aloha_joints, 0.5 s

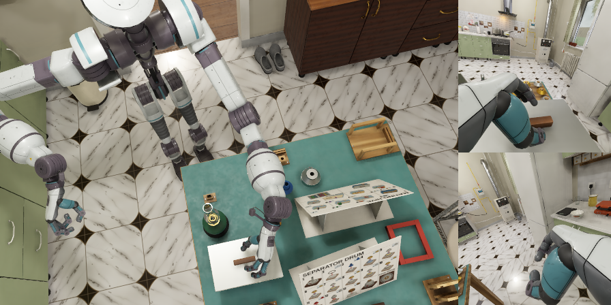R joints 108 109 -109 134 29 -52 129, 510 -551 334, 65 30 -70, 41 -91 0, 11, tips 24 36 133, 26 81 136, 9 54 93. L joints 61 7 -23 56 58 -59 7, 920 -33 205, -10 -64 -76, -97 24 -8, 70, tips 22 -20 153, 30 -96 155, 5 -125 156. Torso joints 556. Base. Camera 1079 -92 1661, -37 14 -92, 48 87 -7
[1.067, 0.114, -0.396, 0.970, 1.016, -1.028, 0.122, 0.59, 0.022, -0.020, 0.153, 0.030, -0.096, 0.155, 0.005, -0.125, 0.156, 1.883, 1.903, -1.904, 2.334, 0.506, -0.909, 2.247, 0.09, 0.024, 0.036, 0.133, 0.026, 0.081, 0.136, 0.009, 0.054, 0.093, 0.556, 0.000, 0.000, 0.000]

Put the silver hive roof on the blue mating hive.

[0.993, 0.251, -0.435, 1.365, 1.005, -1.169, 0.386, 0.67, 0.022, -0.008, 0.153, 0.030, -0.108, 0.155, 0.006, -0.109, 0.154, 1.883, 1.900, -1.905, 2.330, 0.507, -0.908, 2.246, 0.09, 0.024, 0.036, 0.133, 0.026, 0.080, 0.136, 0.009, 0.055, 0.093, 0.556, 0.000, 0.000, 0.000]
